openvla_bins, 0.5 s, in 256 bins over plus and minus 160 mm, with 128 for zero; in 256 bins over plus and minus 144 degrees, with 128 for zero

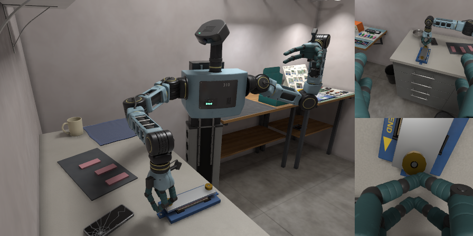R -53 279 735, -1 95 33, 75 22 -63, 0, tips 17 2 124, 19 8 129, -19 5 128, -19 -5 128. L 527 -249 974, -67 52 -53, -71 -28 64, 112, tips 19 66 131, 19 -66 131, -19 -66 131, -19 66 131. Base. Camera 1440, -1 -94 -35

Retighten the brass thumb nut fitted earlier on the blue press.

126 129 126 128 129 128 0 128 126 127 128 129 128 128 130 128 128 128 127 129 128 128 128 128 128 255 128 128 128 128 128 128 128 128 128 128 128 128 128 128 128
